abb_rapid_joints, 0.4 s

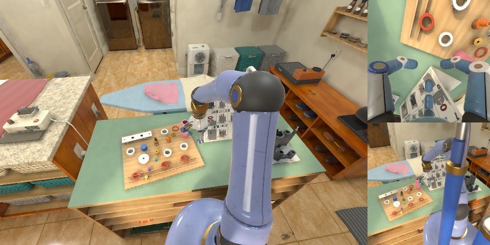R joints 13 29 18 104 -12 49 8, 514 6 123, 0 -1 -100, 100 4 0, 50, tips 0 -33 134, 29 17 134, -29 17 134. Torso joints 574. Base. Camera 20 140 750, 69 -9 -72, -13 -99 0
MoveAbsJ [13.0,29.1,17.8,104.2,-11.9,48.6,8.3], vmax, fine, tool0;
g_MoveTo 50.1;
Set_thumb [0.0,-32.6,133.9];
Set_index [28.6,16.7,133.8];
Set_middle [-28.9,16.8,134.0];
Set_torso [574.3];
Set_base [0.0,0.0,0.0];

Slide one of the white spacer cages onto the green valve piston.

MoveAbsJ [-1.7,35.0,18.4,97.8,-13.9,49.5,20.1], vmax, fine, tool0;
g_MoveTo 50.0;
Set_index [28.3,16.6,133.7];
Set_middle [-29.6,17.4,133.9];
